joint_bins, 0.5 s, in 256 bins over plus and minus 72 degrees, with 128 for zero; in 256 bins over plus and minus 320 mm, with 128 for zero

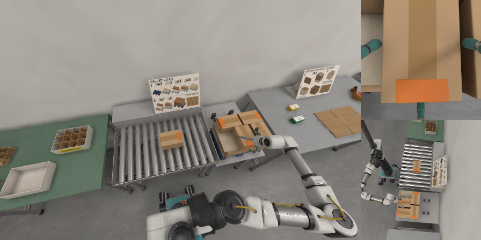R joints 92 113 -100 104 -94 54 -70, 386 -623 110, 43 -8 -90, -46 -88 -14, 148, tips 0 -80 200, 72 41 200, -69 40 200. Torso joints 349. Base. Head -12 57. Camera 75 -28 1066, 53 -11 -84, -21 -98 -1

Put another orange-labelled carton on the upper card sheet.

125 128 132 130 118 128 131 213 128 128 128 128 128 128 128 128 128 128 128 128 128 128 128
